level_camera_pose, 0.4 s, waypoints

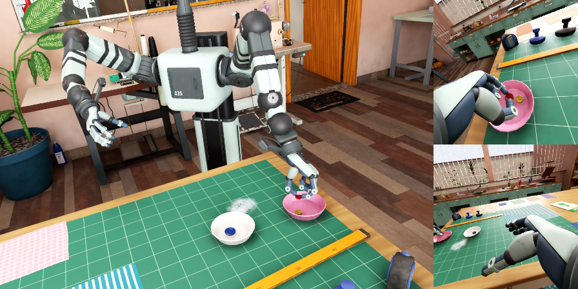R -328 374 892, 83 54 -16, -16 -5 -99, 81, tips 13 -10 103, 18 89 104, 3 90 105, -11 90 102. L 156 540 724, -26 90 -34, -81 -1 59, 6, tips 14 -25 90, 15 -51 92, 5 -37 57, -9 -35 50. Camera 580, -5 45 89, 99 11 0
R418593473583554484484495401081t500500500i500500500m500500500r500500500 L539635431474590466419499559006t500500500i500500500m500500500r500500500

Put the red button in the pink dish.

R418593473583554484485495401081 L541637431475591466419499559003t500499499i500503499
